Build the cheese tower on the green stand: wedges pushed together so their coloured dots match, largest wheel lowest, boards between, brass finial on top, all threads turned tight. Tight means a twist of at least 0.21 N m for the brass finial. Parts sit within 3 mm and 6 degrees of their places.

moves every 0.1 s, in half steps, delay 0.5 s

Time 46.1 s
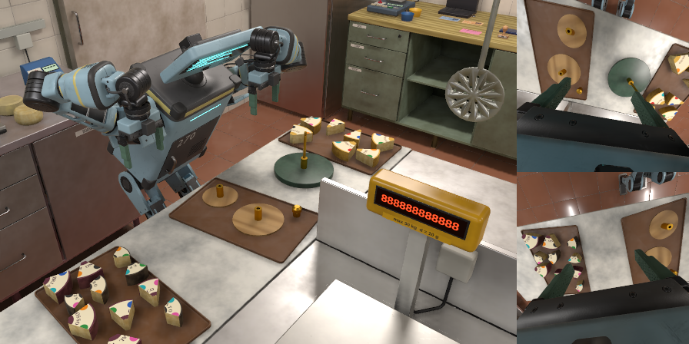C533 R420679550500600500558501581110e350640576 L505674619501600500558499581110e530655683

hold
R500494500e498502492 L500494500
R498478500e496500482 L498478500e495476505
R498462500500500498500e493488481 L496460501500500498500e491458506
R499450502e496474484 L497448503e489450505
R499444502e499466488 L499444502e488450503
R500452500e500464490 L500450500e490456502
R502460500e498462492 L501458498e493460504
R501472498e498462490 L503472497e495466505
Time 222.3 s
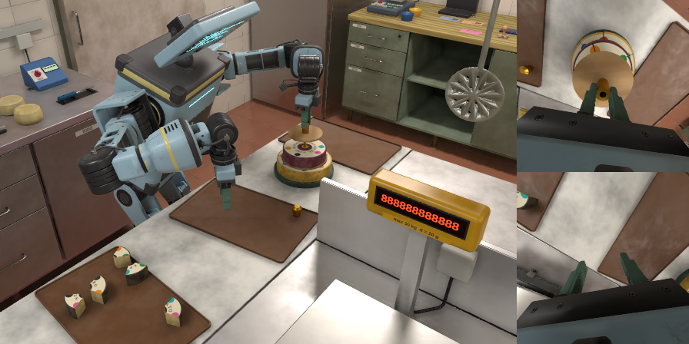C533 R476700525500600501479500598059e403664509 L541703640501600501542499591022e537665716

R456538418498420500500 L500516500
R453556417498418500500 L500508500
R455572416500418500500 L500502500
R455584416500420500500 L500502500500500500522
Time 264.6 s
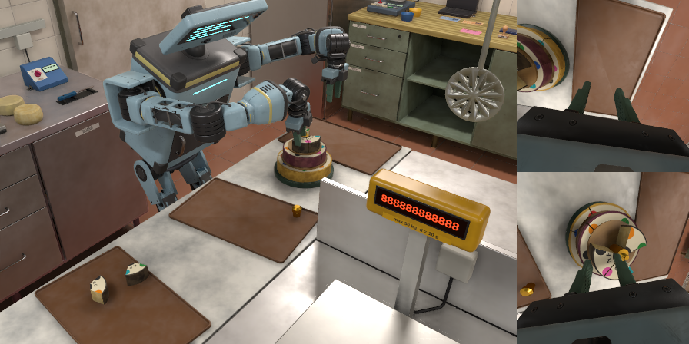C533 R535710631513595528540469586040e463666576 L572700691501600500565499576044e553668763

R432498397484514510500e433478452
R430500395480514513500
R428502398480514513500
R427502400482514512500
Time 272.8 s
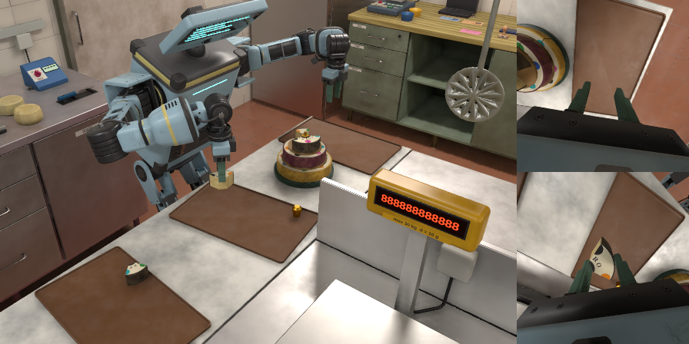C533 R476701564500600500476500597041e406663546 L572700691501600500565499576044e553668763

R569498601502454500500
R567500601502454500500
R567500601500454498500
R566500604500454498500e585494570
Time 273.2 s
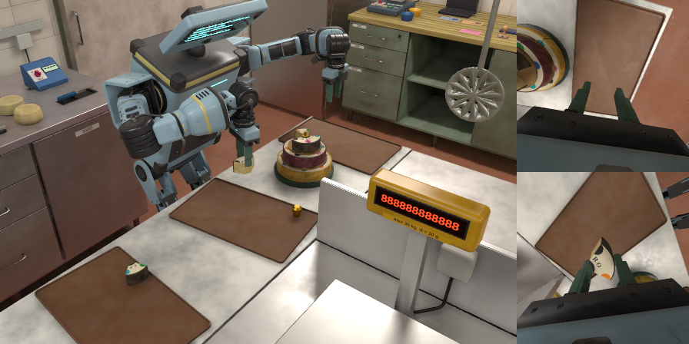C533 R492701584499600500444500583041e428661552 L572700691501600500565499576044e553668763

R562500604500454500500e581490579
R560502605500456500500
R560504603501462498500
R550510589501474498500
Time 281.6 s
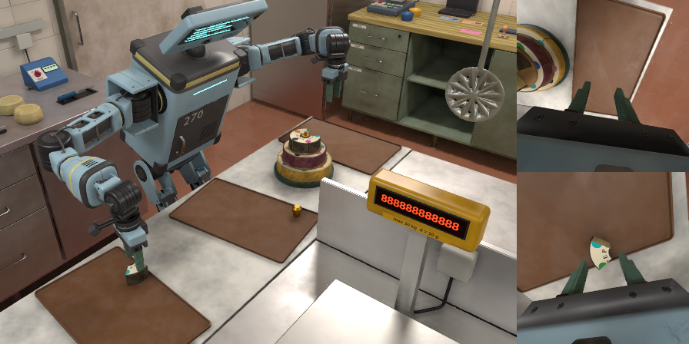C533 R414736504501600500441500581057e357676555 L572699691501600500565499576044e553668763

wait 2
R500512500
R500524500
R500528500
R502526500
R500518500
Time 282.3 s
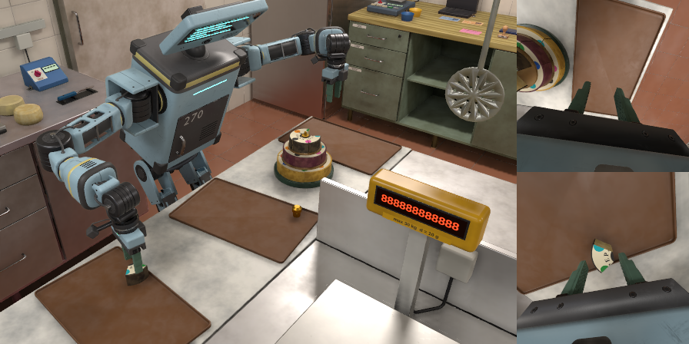C533 R414736503501600500441501581057e357676555 L572700691501600500565499576044e553668763

R500508500500500500481
R500502500
hold
hold
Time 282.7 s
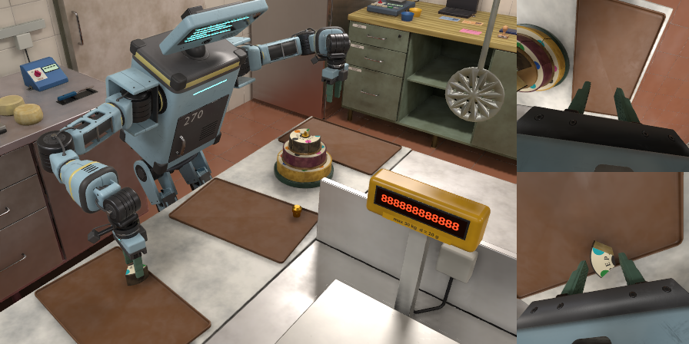C533 R414741503501600500441501581057e358677555 L572700691501600500565499576044e553668763

hold
R500494500
R500486500
R500464502
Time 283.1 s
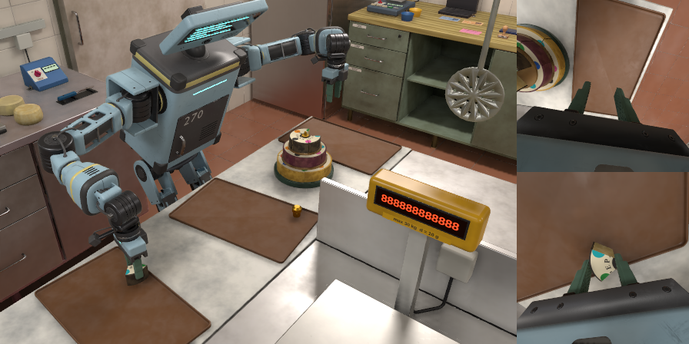C533 R414742503501600500441501581041e358677555 L572700691501600500565499576044e553668763

R505444505500498500500
R524430521500494500500e500484498
R543426541500488500500e509482494
R564424561500480500500
R578426576500476502500
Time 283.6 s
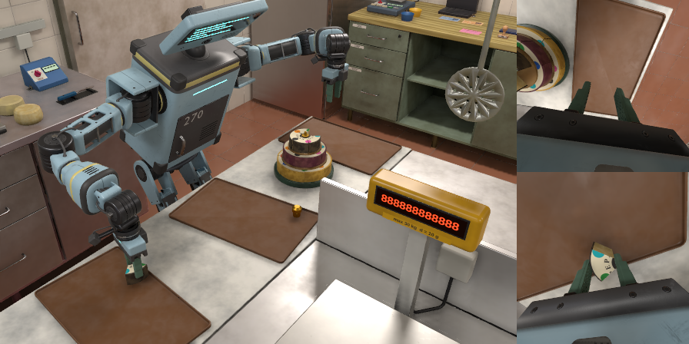C533 R414740503501600500441500581041e358677555 L572700691501600500565499576044e553668763

R585422582500474502500
R587422582502474500500
R585426582502474500500
R585430582500474500500e569474477
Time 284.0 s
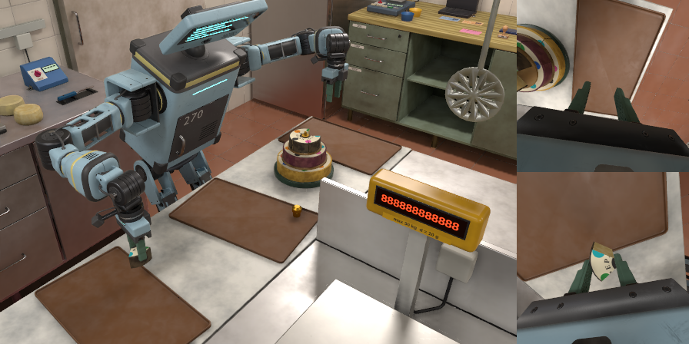C533 R420725510501600500436501577041e359674555 L572699691501600500565499576044e553668763

R585444580500474500500e573472480
R585460582502474500500e578476483
R587478582502474500500e583484486
R585492580502474500500e582488491
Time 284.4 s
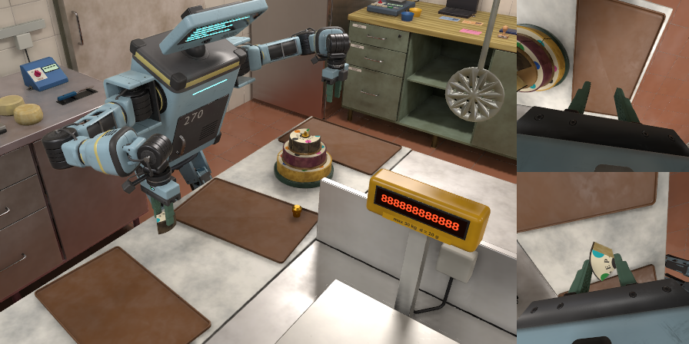C533 R438708527500600500422500563041e370671550 L572700691501600500565499576044e553668763

R585496582500474500500e587486496
R585500582500474500500e591486501
R587500582502474500500
R587498582502474500500
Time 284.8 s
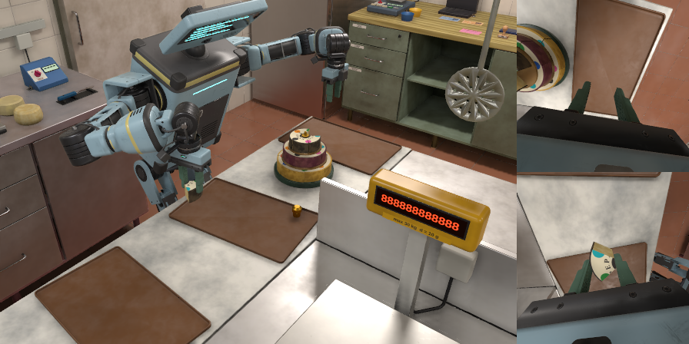C533 R457698545500600500411500546041e387666546 L572700691501600500565499576044e553668763

R585500582500474498500
R585500582500474498500e597488528
R583500583500474500500e595486535
R583500581500474500500e597490543
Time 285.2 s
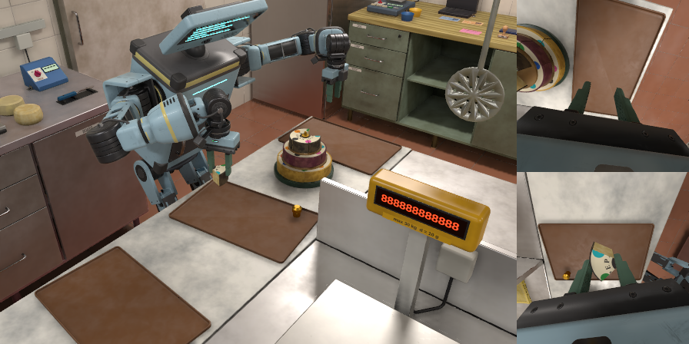C533 R476697562500600500404500528041e407663546 L572699691501600500565499576044e553668763

R585500582500474500500e596494551
R585498580500476498500e592492558
R585498582501476498500e588492565
R583502579500478500500e581492571
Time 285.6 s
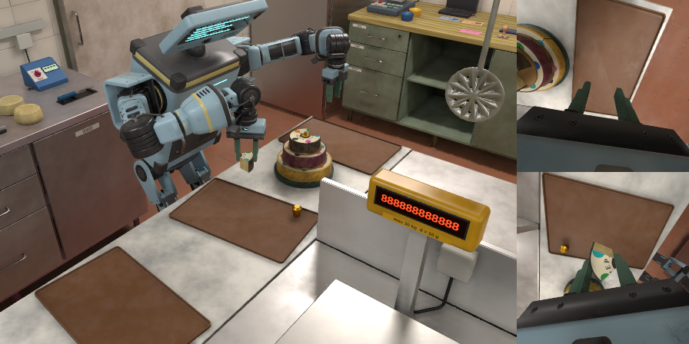C533 R495697580500600500400500508041e429660552 L572699691501600500565499576044e553668763

R570500568500484500500
R556500553500492498500
R534500531500496498500
R516500515
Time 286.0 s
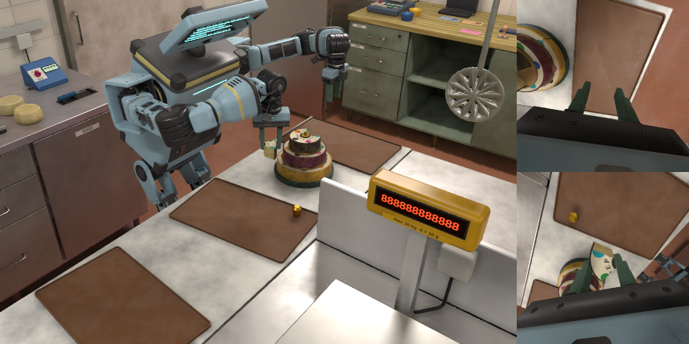C533 R513697598500600500401500489041e450659565 L572699691501600500565499576044e553668763

R505500503
hold
hold
B500500501
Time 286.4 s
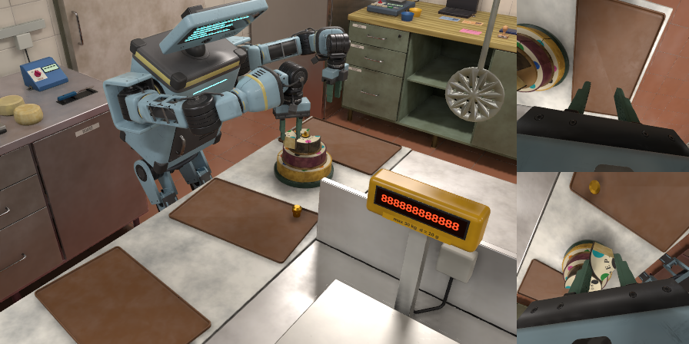C533 R527697611499600500402500479041e462658577 L572700691501600500565499576044e553668763

B501500509
B503500525
B506500542
B507499555
R502500501 B508499563
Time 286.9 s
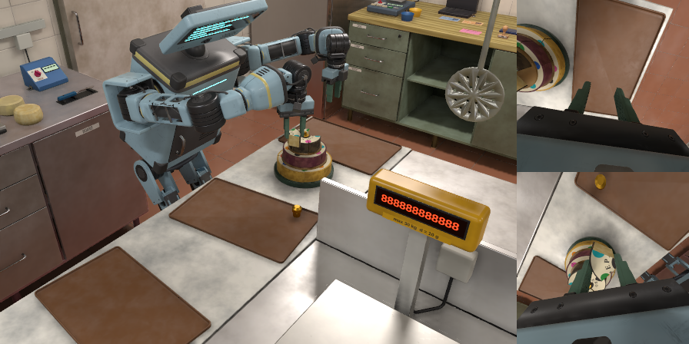C533 R529697612500600500402500478041e462658578 L572700691501600500565499576044e552668763

B508499566
B508499562
B507499553
B505499540
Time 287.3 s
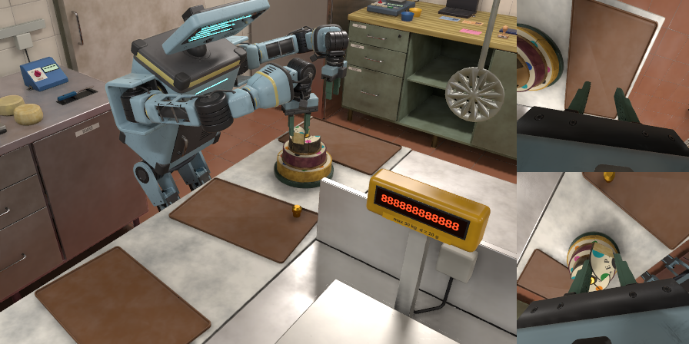C533 R536697620500600500405500470041e476658581 L572699703501600500558499582044e544668775

B503500523
hold
hold
hold
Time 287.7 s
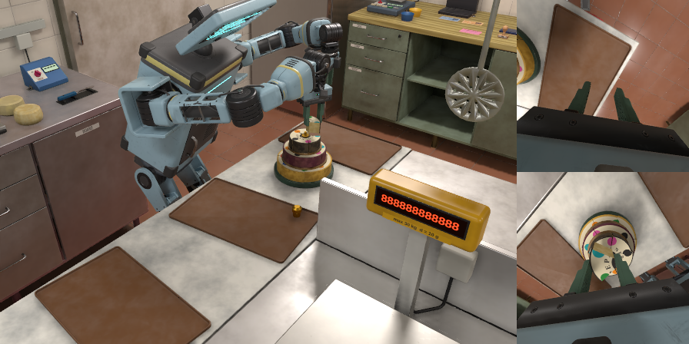C533 R549697640500600500412500452041e497658589 L568700728501600500541499591044e528668793

hold
hold
hold
R498512500
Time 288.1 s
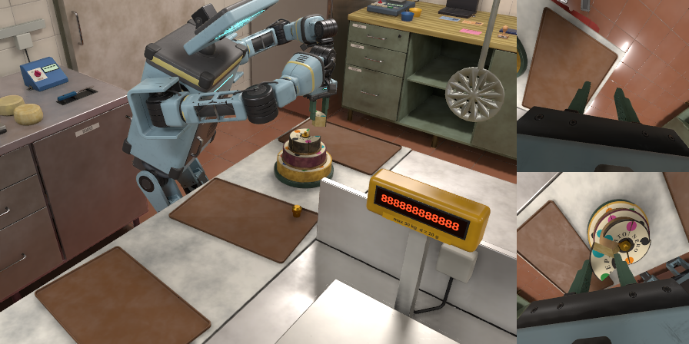C533 R552697646500600500415500447041e501658592 L566700735501600500535500593044e524668796

R498526500
R498530500
R498524500
R498514500502502500500
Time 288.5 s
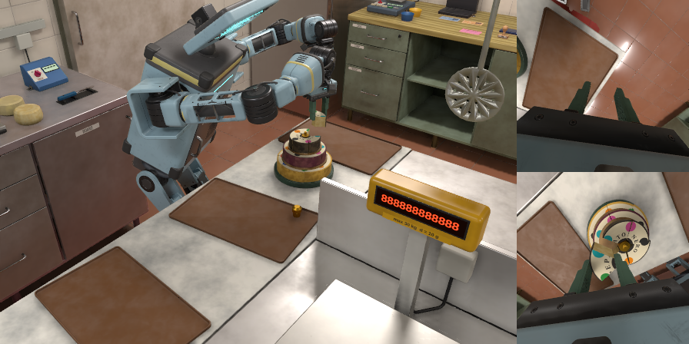C533 R552697646500600500415500447041e501658592 L566700735501600500536499593044e524668796

hold
R500500500500500500500
hold
hold
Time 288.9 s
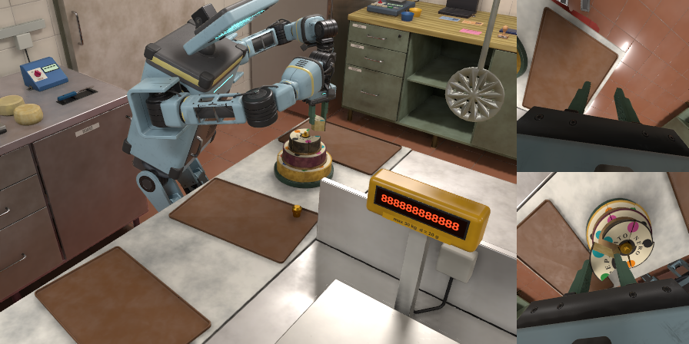C533 R552702646500600500415500447041e501661591 L566700735501600500536499593044e524668796

hold
hold
R500510502500498500500
R501522504500494500500
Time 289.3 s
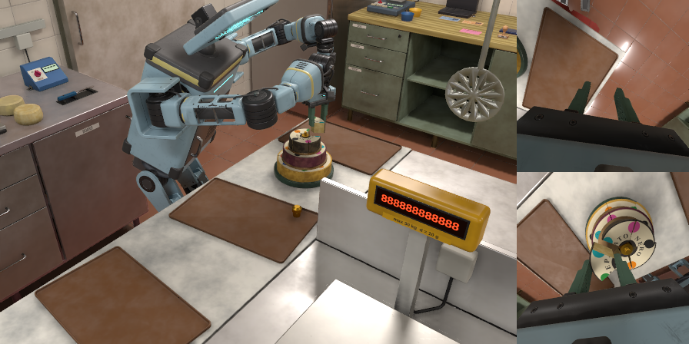C533 R552703646500600501415500448041e501662590 L566700735501600500536499593044e524668796

R499536502
R499542502
R500538500502500500500
R500530500
R500518500
R500508500500500500510
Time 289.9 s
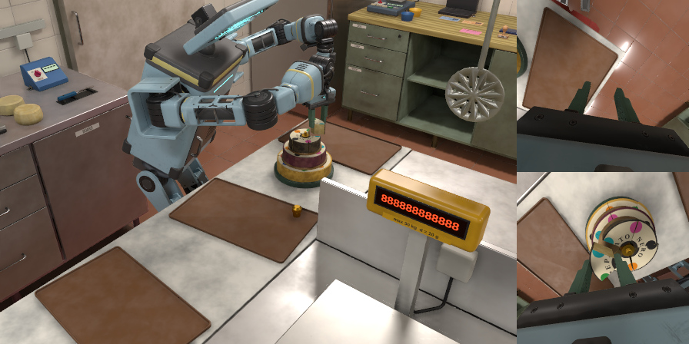C533 R552706647500600501416500446041e501664590 L566700735501600500536499593044e524668796

R500502500
hold
hold
R500498500499500502500
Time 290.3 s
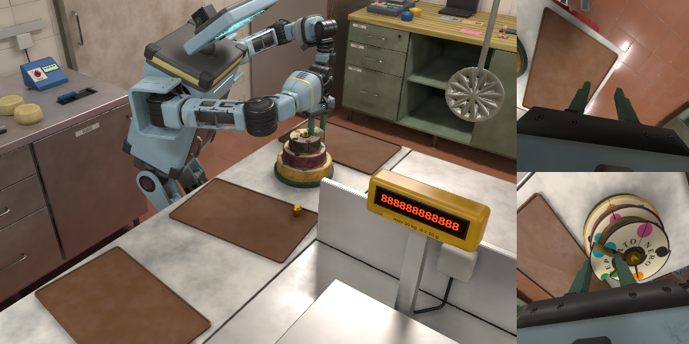C533 R552714647500600501416501446041e501668589 L566700735501600500536499593044e524668796

R500492500489500515500
R498486500480498527500e518474568
R498484500477498534500e516462583
R498484499477500532500e513464587
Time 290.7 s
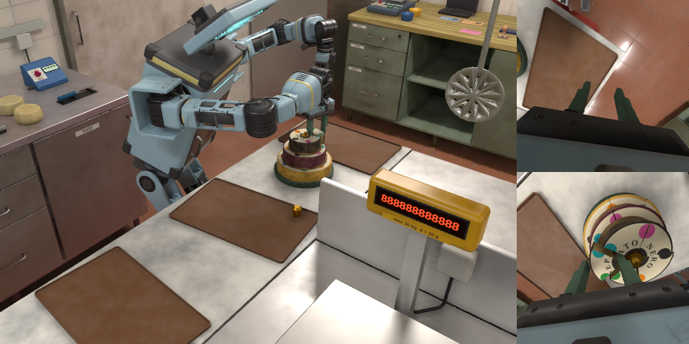C533 R552715647500600501416501446051e501669589 L566700735501600500536499593044e524668796

R492490494486500520500e505474548
R488496493496500507489e497484503
R489500490
R492504494
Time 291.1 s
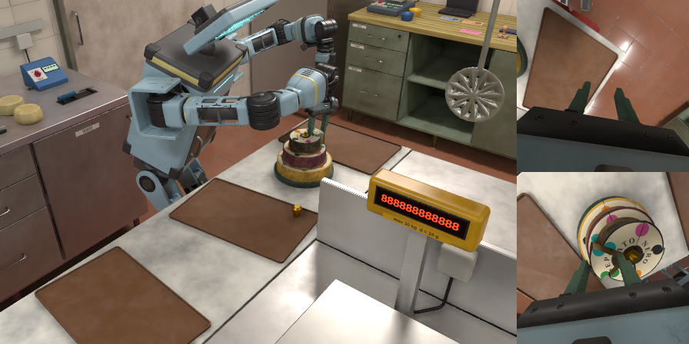C533 R551712647483598490418480446051e504664601 L566700735501600500536499593044e524668796

R495504497
R496502499e497490495
R500498500e497484503
R504496501e498486509
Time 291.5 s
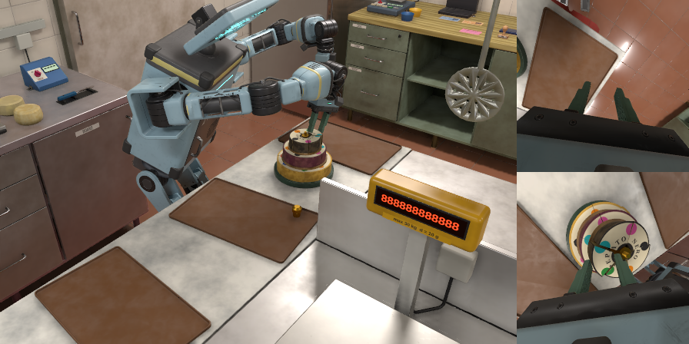C533 R550711646473595484421469447040e505660607 L566700735501600500536499593044e525668796

hold
R502500501
hold
hold
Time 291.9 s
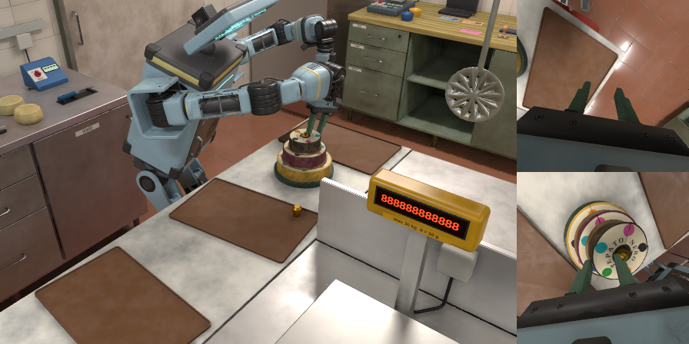C533 R549711645473595484421469448040e504658605 L566699735501600500536499593044e524668796

R500490490500496500500
R500478475500492500511
R500466440501482498500
R501466407503470495500e474462426
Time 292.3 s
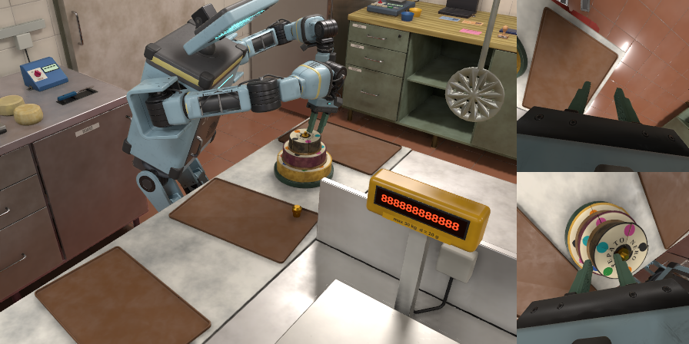C533 R549711645473595484421469448040e504657606 L566700735501600500536499593044e524668796

R497494385506464492500e462466402
R491528377512460489500e453492380
R483554379516458488500e442518370
R476566382518458490500e434542372
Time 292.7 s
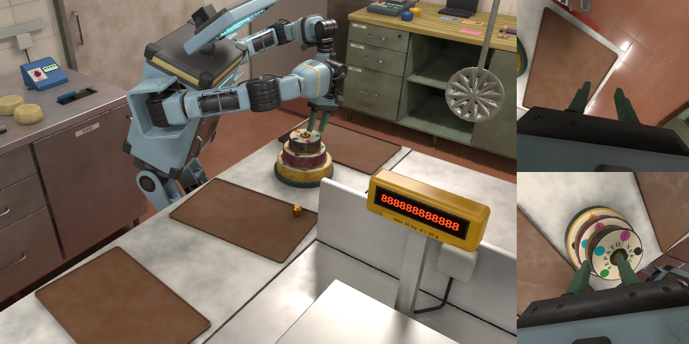C533 R549708642475595483423469444051e504656605 L566700735501600500536499593044e524668796

R470570384518458490500
R463570388519460491500
R455566389517462492500
R450566395515466494500
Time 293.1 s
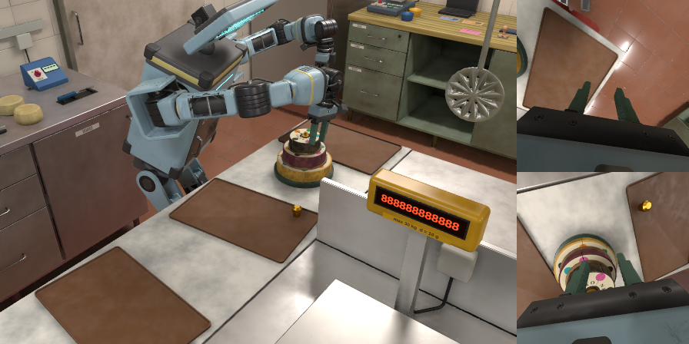C533 R547711614488598485443481420051e493653577 L566700735501600500536499593044e524668796

R452558409510474498500e421530443
R459544430504484499500
R473528457500492500500
R487516479
